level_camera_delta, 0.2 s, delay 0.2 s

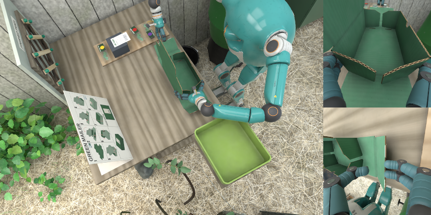R -121 1178 960, 12 84 -53, -35 54 77, 29, tips 0 -24 128, 12 21 130, -12 22 130. L 24 1206 632, -39 45 81, 90 1 43, 126, tips 0 89 135, 12 -80 141, -12 -79 142. Base. Camera 1254, -10 92 39, 99 11 0

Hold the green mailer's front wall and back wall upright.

R497502506494501499502t500500501i500502501m500501501 L499501500500500500500t500489506i500508504m500516506 B500500500
